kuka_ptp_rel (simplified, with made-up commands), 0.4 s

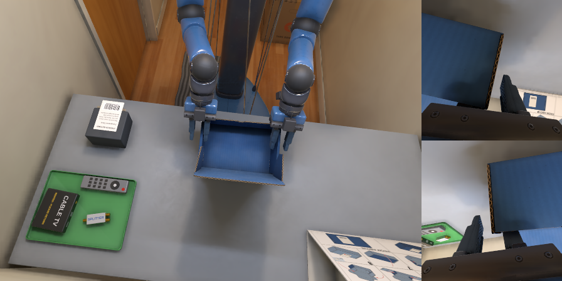R joints -15 4 109 -8 -82 14, 554 -117 111, 53 1 -85, -1 100 1, 33. L joints -11 3 111 -5 -83 10, 553 141 115, 53 -1 -85, 1 100 -1, 33. Torso joints 756. Base. Camera 923 -73 896, -41 0 -91, -11 99 5

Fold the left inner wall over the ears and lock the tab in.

R: PTP_REL {A1 -3.36, A2 -8.61, A3 8.46, A4 -3.93, A5 6.79, A6 3.60}
R: GRIP(30.3)
L: PTP_REL {A1 12.85, A2 -9.46, A3 8.53, A4 7.01, A5 8.38, A6 -11.70}
L: GRIP(30.0)
